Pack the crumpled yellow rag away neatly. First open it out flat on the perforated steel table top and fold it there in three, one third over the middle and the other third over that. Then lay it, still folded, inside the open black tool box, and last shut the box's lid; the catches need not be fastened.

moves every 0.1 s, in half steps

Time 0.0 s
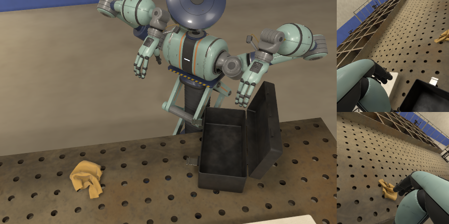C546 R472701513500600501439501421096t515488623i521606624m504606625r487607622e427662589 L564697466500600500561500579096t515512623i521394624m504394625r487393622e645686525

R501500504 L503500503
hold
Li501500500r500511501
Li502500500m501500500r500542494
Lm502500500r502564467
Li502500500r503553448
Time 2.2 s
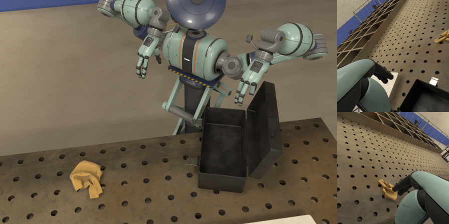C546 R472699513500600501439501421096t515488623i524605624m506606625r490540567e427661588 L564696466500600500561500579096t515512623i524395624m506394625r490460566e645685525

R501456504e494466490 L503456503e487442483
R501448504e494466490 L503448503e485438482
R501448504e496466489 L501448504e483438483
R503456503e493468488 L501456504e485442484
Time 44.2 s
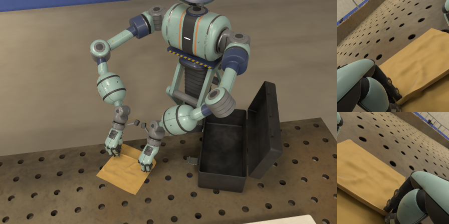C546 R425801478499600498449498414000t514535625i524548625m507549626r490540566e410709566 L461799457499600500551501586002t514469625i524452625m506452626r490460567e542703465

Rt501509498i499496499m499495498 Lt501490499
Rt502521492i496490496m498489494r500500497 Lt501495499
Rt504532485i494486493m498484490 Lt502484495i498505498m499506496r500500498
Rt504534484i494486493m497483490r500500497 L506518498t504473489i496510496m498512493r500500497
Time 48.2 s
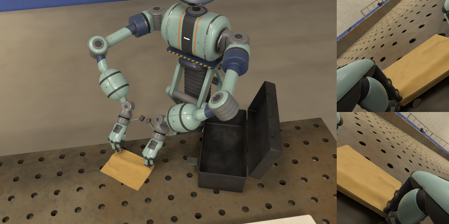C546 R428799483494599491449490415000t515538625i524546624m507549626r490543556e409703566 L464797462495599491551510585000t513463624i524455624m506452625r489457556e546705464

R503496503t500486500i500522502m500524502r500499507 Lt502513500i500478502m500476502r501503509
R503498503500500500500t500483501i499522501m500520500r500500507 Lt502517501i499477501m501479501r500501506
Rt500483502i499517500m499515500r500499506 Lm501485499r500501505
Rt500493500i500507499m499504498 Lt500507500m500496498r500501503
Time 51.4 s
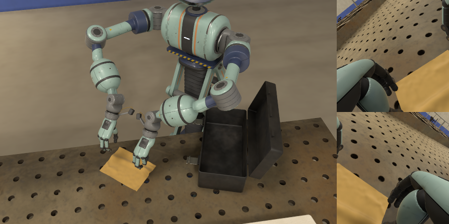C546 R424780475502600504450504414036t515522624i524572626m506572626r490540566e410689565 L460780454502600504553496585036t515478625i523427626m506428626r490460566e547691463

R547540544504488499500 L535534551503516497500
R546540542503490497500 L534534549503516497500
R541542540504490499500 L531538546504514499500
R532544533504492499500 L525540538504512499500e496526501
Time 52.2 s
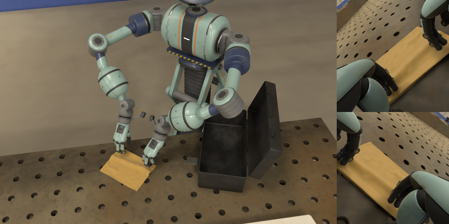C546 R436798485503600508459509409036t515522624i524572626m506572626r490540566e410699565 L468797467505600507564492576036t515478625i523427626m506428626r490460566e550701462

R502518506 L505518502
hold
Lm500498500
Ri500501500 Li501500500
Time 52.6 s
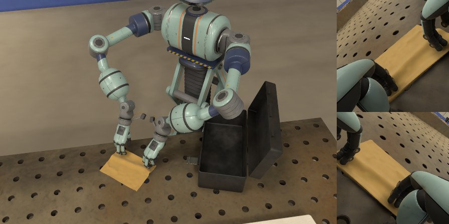C546 R436800486503600508459508409035t515522624i524572625m506572625r490540566e410701564 L468799467505600506564492576035t515478625i523428625m506429625r490460566e550702462

R504502505m500501500 L506504504
R513502512 L514504514i501499500m501498500
R524502523 L524504523
R528502528 L530504527
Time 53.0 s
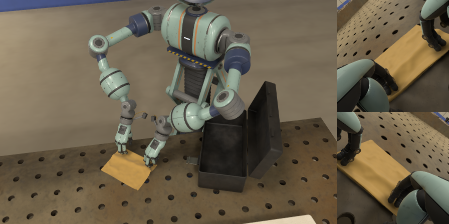C546 R438800487503600507459508409036t515521624i523572625m506573625r490540566e410701565 L470799469505600506564492576036t515478625i524427625m507427625r490460566e551702462

R528502528 L532504526
R528502528 L532504526m500500501
R529502530i501500500 L532504528501500497500i499500501
R528502528 L530504529m499501501e500502500
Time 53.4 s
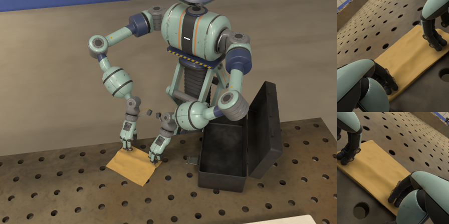C546 R443800493503600507459508409036t515521624i524572625m506573625r490540566e409702566 L476799474505600506564492576037t515478625i524427625m507427625r490460566e555704461

R528502528 L530504527i499501501
R528502528 L532506526i500501500
R527502526 L530506527
R517502517 L520506518i500501499
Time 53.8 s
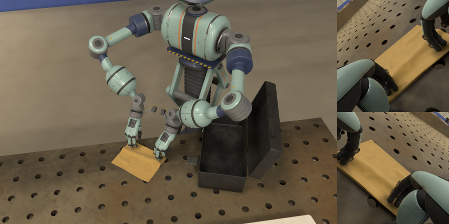C546 R449800497503600507459508409036t515521624i524572625m506573625r490540566e409703567 L481798479504600506564493576036t515478625i524428626m506428626r490460566e558704461

R508502510
Ri499500500 L506504504
L506504504m500499500
hold
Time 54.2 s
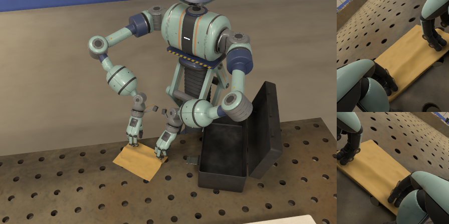C546 R450800498503600507459508409036t515521624i524572625m506573625r490540566e409703567 L482799479505600506564492576035t515478625i523428625m506428625r490460566e558704461

R501502504 Li500499500
R501500504t500501500i500499500m500498500 L503502503t500498500i500501501m500501501
R498486501500500500500t500504500i500496500m500495500 L500488500t500494500i500504501m500504501
R492474497498502501500 L496476495498498501500i500504500m500504500
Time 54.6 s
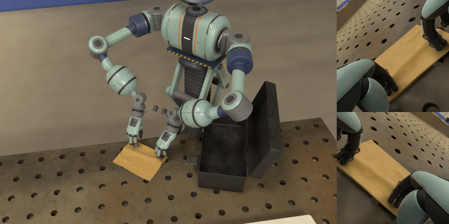C546 R449799498503600508459508409033t515522624i523571625m506571625r490540566e409703567 L482798479505600506564492576032t515476625i523429626m506429626r490460566e558703461

R480476488493508503500t500504500i500496500m500495500 L485478484493492505500t500498499i500502499m500502499e485492501
R471490485490510506500t500503500i500497500 L481490477488488509500t500492498i500505499m500505498r500500499e478504504
R472504487490510506500t500506499i500497499m500497499r500500499 L481504479488490509500t500499500i500501500m500501500r499500500
R479512489491508505500t500499500i500499500m500499500r500500499 L486512486491492505500t500497500i500501500m500501500
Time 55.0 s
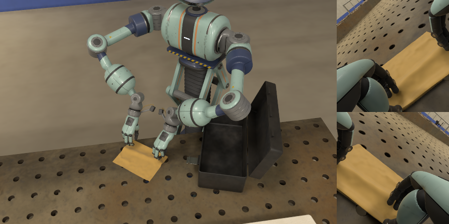C546 R444797495501600501453501412024t515527624i523566625m506566625r490540566e408703568 L478796475500600500559500580021t516470623i523434625m506434624r490460566e556704461

R490522495t500500501 L493522492t501490498i499505499m500505499r500499498
R498526501498502501500t501508498i500496499m500496498r500500499 L499526498t500502500i500501500m500500501r501500500
R501516502t500500501i500500501m500501500r500500501 L503518503498500501500m500500501
Rt500502500i500499500m500499500 Li501497501r500500501
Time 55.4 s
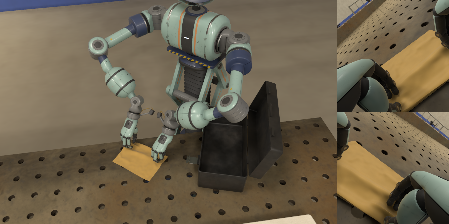C546 R442801493499600499451499413018t515531623i523564625m506563624r490540565e408706568 L476799473498600498558503582015t516466623i523438624m506436625r490460565e555707462

R501506504t500503499i500499500m500498500r500500499 Lt499506502i501496502m500498501
Rr500500497 Lt499506502
R501506504t500502500m500498500 Lt499507502i501496502m501497501
Rt500498501i500501500m500500501r500500497 Li501495501
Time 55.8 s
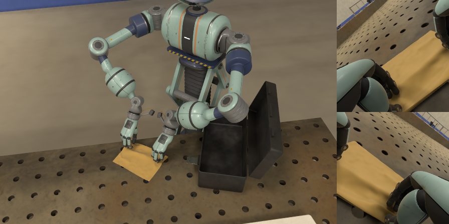C546 R442801493499600498451498413013t515534623i523563625m506562624r490540563e408707568 L476799473498600497558504582018t515469624i523437625m506435625r490460566e555707462

Rm500501501r500501498 Lt499508501i501494501
Rt500497501 Lm500498500
Lt499509501i501494501
Rt500496501r500500501 Li501494501
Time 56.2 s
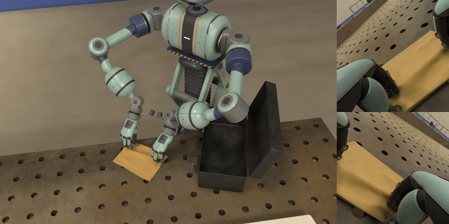C546 R442801493499600498451498413014t515534623i523564625m506562624r490541561e408707568 L476799473498600497558504582020t515470624i523436625m507434625r490460566e555707462

Rr500500502 Lt499509502
Rt500500501i500499500m500499500 Lt500502501i501499501m500501500
Rt501510497i499494499m500495498r500499500 Lt500498501i500502501m500504501
Rt502520493i499489497m499490496r500500497 Lt500497500i500503500m500504500
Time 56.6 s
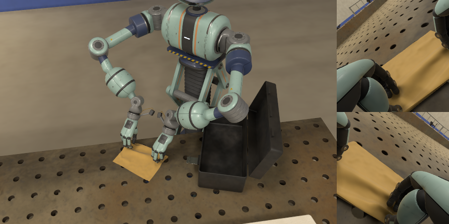C546 R442801493499600499451498413011t515536623i523562624m506561624r490541563e408707568 L476799473498600497558503582019t515470624i524437625m507435625r490460566e555707462

Rt503525489i498486496m499487495 Lt500497500i500504500m500505500
Lt500496500i500504500m500506500
Ri499490497r500501497
Rt502517492i499489497m500491496 Lt500497500i500504500m500505500
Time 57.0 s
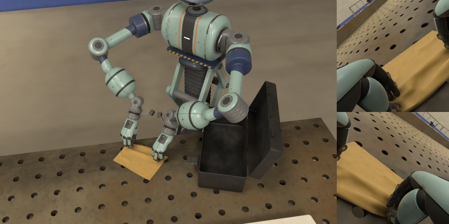C546 R442801493499600498451498413000t516544620i522557624m506555623r490541560e408707568 L476799473498600497558504582009t515466624i524442625m507442625r490460566e555707462

Rt502518491i499489496r500501497 Lt500497500i500504500m500505500
Rt502519491i498488496m500490495r500501498 Lt500496500m500505500
Rt502520491m499489495r500501498 Li500503500m500505500
Lt500496500i500503500m500505500
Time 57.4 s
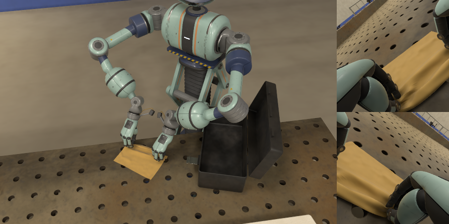C546 R442801493499600498451498413000t517544621i523557624m507555623r490543557e408707568 L476799473498600497558504582000t515462624i523446625m507448625r490460566e555707462

Ri498488495 Lt500496500i500503501m500505500
Rt502521490i498487495m499488494 Lt500495500i500503501m500505500
Lt500499500i500504500m500501500
Lt500494498i500502499m499503498
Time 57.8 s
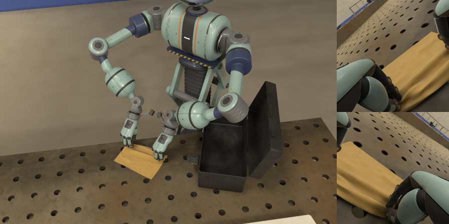C546 R442801493499600498451498413000t516544621i523556624m505554623r490543556e408707568 L476799473498600497558504582000t515462625i524449626m507450626r490460566e555707462

Lt502481494i498508497m498509496r500500498
Ri498487495 Lt503471487i496512494m498515492r500500497
Lt504466484i495515493m498517491
R501498502 L505504502m499517490r500500497
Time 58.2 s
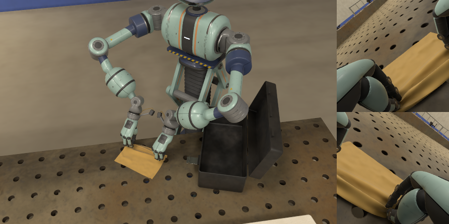C546 R442801493499600498451498413000t516544622i523556625m504553623r490543556e408707568 L476799473498600497558504582000t514461625i523452625m506450626r490460563e555707462

R497476499t502522489 L502482499r500500497
R496452495 L498458494i495509495e497472497
R496440495i497487494 L495442491r500500497e497462497
R497448497 L496446495i495509496e495464498
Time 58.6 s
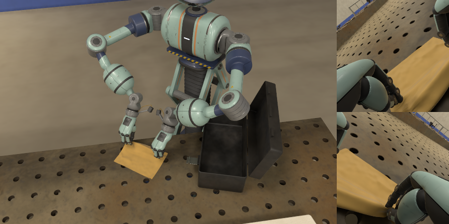C546 R441793492499600499451499413000t516544622i524556625m504553623r490543556e407701569 L475792472499600498558503582000t515452622i525455623m506454624r490459560e556702461

R499468498e505478490 L498468501r500499497e497482499
Re505494492 L501492504i494510495e494498500
Lt500503501i498497500m501497500r500499500e490498502
Lr500500504
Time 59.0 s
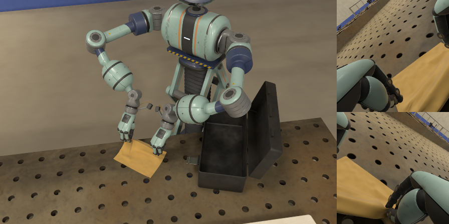C546 R441789491499600499451498413000t516544622i523556625m504553623r490543556e407697569 L475788471498600498558503582000t516452622i525454624m506453624r490459557e556698461

Lt500502501m500498500r500501505
Lt501485493i497509497m499508496r500499499
Lt501493496i499506498m499504498r500499497
R504498505 L503500503t500503500i500501500m499500500
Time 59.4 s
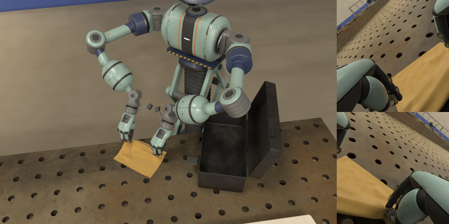C546 R441789492499600499451499413000t516544622i523556625m504553623r490543556e407698569 L475788471499600498558503582000t515451622i525451625m505451625r490458559e556698461

Lt499504501i500499501m500498501r500499498
R502498506 Lt499503500m500498501r500500501
R501498504 Lt499503500m500498501
Lr500501502
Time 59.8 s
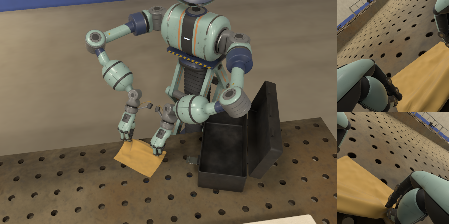C546 R441789492499600499451499413000t516544622i523556625m504553623r490543556e407697569 L475788471499600498558503582000t515453622i525451625m505451625r490458558e556699461

Li501499500m499498501r500501502
hold
Lt499503500m499498501
R505512509 L503498497t499506501i502494502m499495502r500500501
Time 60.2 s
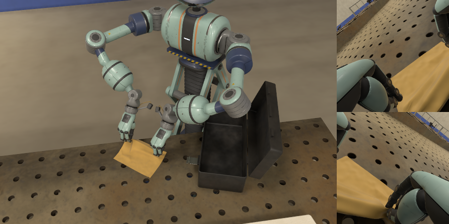C546 R441789492499600499451499413000t516544622i523556625m504553623r490543556e407697569 L475788471499600498558503582000t514454621i525452625m504451625r490459560e556699461

R513532518 L503496490t499516502i503485503m500486503r500501503
R517540521t502516492i498490496m501493496r500500501 L501494487t499524502i503477503m500478503r500501505
R516538520t500499499i500502499m502504500r500499505 L501494487t500521501i501479501m501480501r500501505
R509526514t499482503i500512501m502515502r500500507 L499496487i501485499m501488499
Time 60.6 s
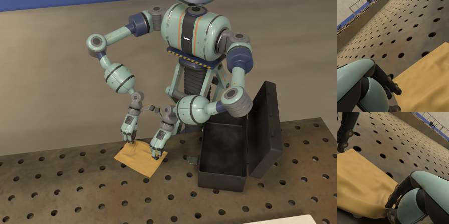C546 R443797495499600499451499413000t516544621i523557625m505554623r490543557e407703569 L475787468499600498558503582027t513475623i527434629m504431628r490460565e557698461

R505510509t499477503i501515501m501518502r500498508 L498496490t501505500i499491498
Rt499478503i501513501m501515502r500498506 L498496490i498496499m501500499
Rt500490501m500506500 L498496490t501500501i498500499
L498498490t501499501i498502499m501501499
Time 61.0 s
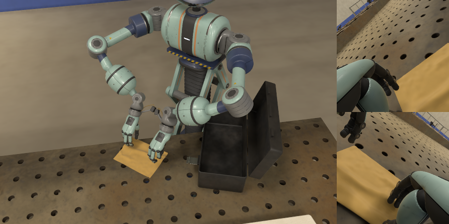C546 R444798496499600499451499413035t515522624i524571625m506572626r490540566e407704569 L474787466499600498558503582038t514480623i525427627m505427626r490460566e558697460

L498498490
R500490500 L496498491
R499478498i500499500 L493496488t500499500
R496464495 L490498485i499500499
